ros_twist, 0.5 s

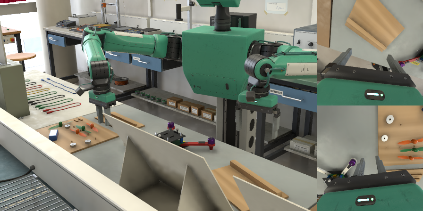R 639 -213 108, 0 1 -100, -14 -99 -1, 34. L 564 383 171, 0 0 -100, -3 -100 0, 110. Base. Camera 1688 824 680, -76 -56 -33, -58 81 -4

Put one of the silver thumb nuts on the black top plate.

right_twist: {linear: {x: 0.058, y: -0.126, z: -0.090}, angular: {x: -0.01, y: 0.00, z: 0.06}}
right_gripper: {position: 0.034}
left_twist: {linear: {x: 0.000, y: -0.001, z: 0.000}, angular: {x: 0.00, y: 0.00, z: 0.00}}
left_gripper: {position: 0.110}
cmd_vel: {linear: {x: 0.000, y: 0.000}, angular: {z: 0.000}}
